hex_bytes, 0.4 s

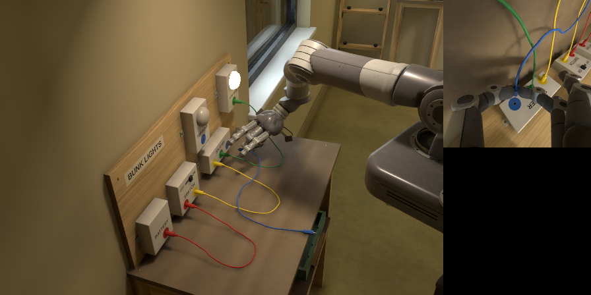R 20 924 1337, -72 62 -31, -28 -67 -69, 6, tips 0 -17 159, 30 92 177, 0 12 161, -30 91 177. Camera 976, -4 56 83, 100 7 0

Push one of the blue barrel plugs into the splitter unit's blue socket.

7B67FF8087F281F7FEFFF8007F380D8008297EE80080080D80082C7F0
